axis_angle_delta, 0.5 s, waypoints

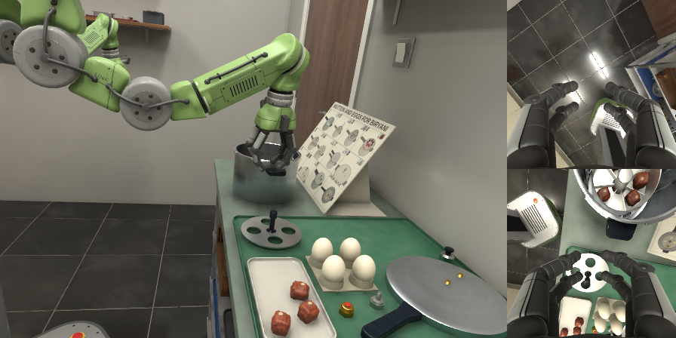R 458 -375 157, 6 11 -99, 91 -41 1, 29, tips 18 -22 147, 18 22 147, -18 22 147, -18 -22 146. L 465 436 193, 19 7 -98, 33 -94 0, 40, tips 18 28 147, 18 -28 146, -18 -28 146, -18 28 146. Base. Camera -147 -869 409, 70 63 -33, 69 -72 10

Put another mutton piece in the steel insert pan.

right position: -13.5 -14.3 -4.2; rotation: -0.08 0.10 -0.99 14.7; gripper: 2.9; index: 0.0 0.0 0.0; middle: 0.0 0.0 0.0; ring: 0.0 0.0 0.0
left position: 0.0 0.0 0.0; rotation: 0.91 0.40 0.08 0.1; gripper: 4.0; thumb: 0.0 0.0 0.0; index: 0.0 0.0 0.0; middle: 0.0 0.0 0.0; ring: 0.0 0.0 0.0
